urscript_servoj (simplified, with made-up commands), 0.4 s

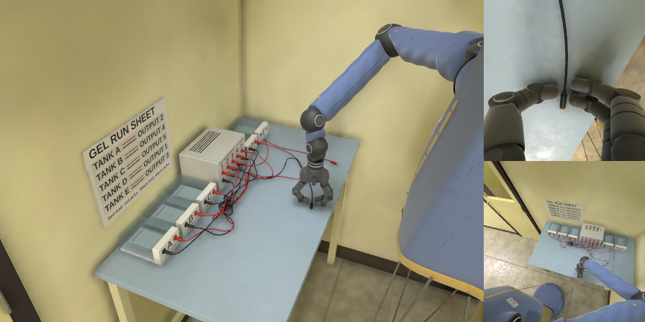R joints 77 56 -116 118 -60 -23 -53, 528 -331 4, -1 0 -100, -94 -34 0, 17, tips 0 -20 159, 15 19 160, -15 19 160. Torso joints 909. Base. Camera 136 843 1016, 43 -71 -55, -86 -51 -2
servoj([1.3470, 0.9775, -2.0288, 2.0577, -1.0401, -0.3984, -0.9174])
rq_move(227)
set_thumb([0.000, -0.020, 0.159])
set_index([0.015, 0.019, 0.160])
set_middle([-0.015, 0.019, 0.160])
set_torso([0.909])
set_base([0.000, 0.000, 0.0000])

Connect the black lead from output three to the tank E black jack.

servoj([1.3463, 0.9787, -2.0287, 2.0576, -1.0376, -0.3999, -0.9192])
rq_move(231)
set_thumb([0.000, -0.018, 0.159])
set_index([0.015, 0.017, 0.160])
set_middle([-0.015, 0.016, 0.160])
set_base([0.000, 0.000, -0.0001])
